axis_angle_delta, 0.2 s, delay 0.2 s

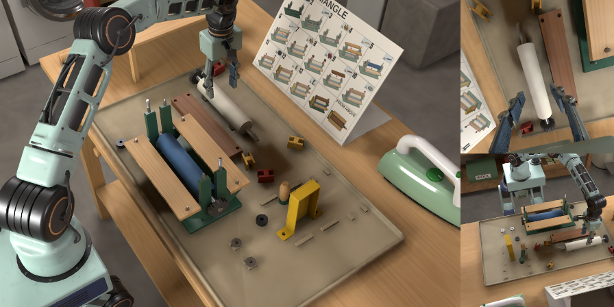R 615 265 100, 0 0 -100, -100 1 0, 64. Base. Camera -9 -695 1112, 37 55 -75, 83 -56 0

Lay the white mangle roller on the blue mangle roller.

position: 0.1 0.1 -1.0; rotation: 0.37 -0.93 -0.01 0.1
base: 0.0 0.0 0.0
